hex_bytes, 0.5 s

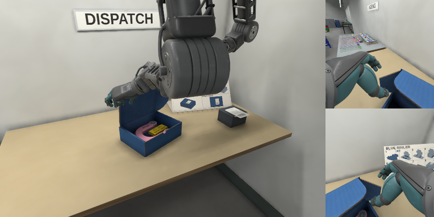R 33 336 972, -56 82 15, 18 -5 98, 67, tips 15 8 125, 24 88 126, 6 91 125, -10 40 66. L -173 334 756, -18 82 55, 97 6 23, 66, tips 15 -9 125, 24 -90 125, 7 -89 125, -10 -40 65. Base. Camera 577, 0 43 90, 100 0 0

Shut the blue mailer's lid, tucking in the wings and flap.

88092971C9CD69AAEB3138008008008008008008017DD80F80080080087D6D47246336874EF31E80080080080282A80C800800800800800800800800800
